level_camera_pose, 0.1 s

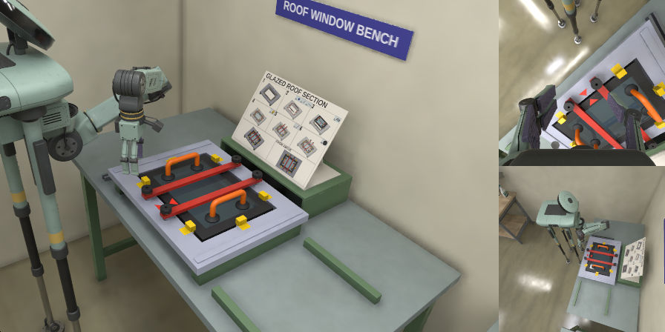R -278 698 1088, 0 100 0, 7 0 100, 86. Base. Camera 953, 5 53 85, 100 -8 0
R430675522500600500507500600086 B500500500

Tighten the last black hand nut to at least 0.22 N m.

R428675523499600500507500600120
